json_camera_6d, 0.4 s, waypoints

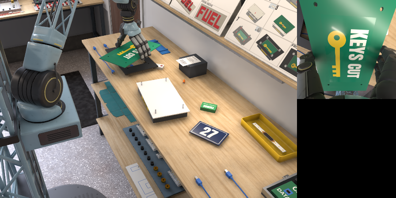R -96 -268 1737, 6 83 56, 79 31 -53, 152, tips 0 -103 169, 30 102 171, 0 102 170, -30 102 171. Camera 869, -2 -82 -57
{"arm": {"position": [-0.096, -0.268, 1.737], "rotation": [0.610, -0.472, 0.637, 0.790, 0.306, -0.531], "gripper": 0.152, "thumb": [0.000, -0.103, 0.169], "index": [0.030, 0.102, 0.171], "middle": [0.000, 0.102, 0.170], "ring": [-0.030, 0.102, 0.171]}}

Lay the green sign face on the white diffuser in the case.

{"arm": {"position": [-0.073, -0.236, 1.688], "rotation": [0.498, -0.507, 0.703, 0.865, 0.238, -0.441], "gripper": 0.152, "thumb": [0.000, -0.086, 0.177], "index": [0.030, 0.089, 0.177], "middle": [0.000, 0.092, 0.175], "ring": [-0.030, 0.092, 0.175]}}
